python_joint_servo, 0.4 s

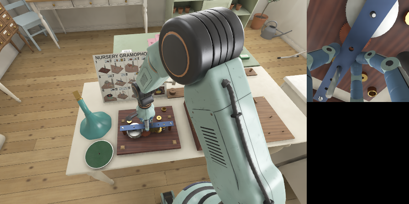R joints -23 36 110 -1 33 26, 401 185 85, -7 0 -100, 100 -3 -7, 18, tips 0 -38 148, 6 1 145, -7 1 145. Torso joints 304. Base. Head -8 54. Camera 43 200 759, 58 -8 -81, -14 -99 0
arm.servo_j([-0.403, 0.624, 1.928, -0.025, 0.567, 0.452])
arm.gripper.move(0.018)
arm.move_thumb(0.000, -0.038, 0.148)
arm.move_index(0.006, 0.001, 0.145)
arm.move_middle(-0.007, 0.001, 0.145)
torso.move(0.304)
base.move(0.000, 0.000, 0.000)
head.move(-0.142, 0.943)

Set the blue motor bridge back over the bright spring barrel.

arm.servo_j([-0.401, 0.645, 1.923, -0.025, 0.553, 0.450])
arm.gripper.move(0.003)
arm.move_thumb(0.000, -0.028, 0.146)
arm.move_index(0.001, -0.005, 0.141)
arm.move_middle(-0.002, -0.006, 0.141)
head.move(-0.144, 0.943)
